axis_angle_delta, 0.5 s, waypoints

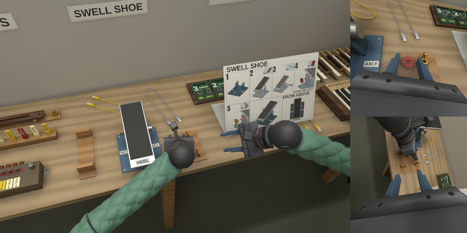R 734 -112 150, 52 55 -66, 80 -4 60, 43. L 883 17 32, 76 -19 -62, -24 -97 0, 45. Base. Camera 317 224 881, 61 -21 -77, -31 -95 2

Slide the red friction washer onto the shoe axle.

right rotation: -0.49 -0.43 0.76 0.6
left position: 0.0 0.0 0.0; rotation: -0.78 -0.13 0.61 0.5; gripper: 0.0
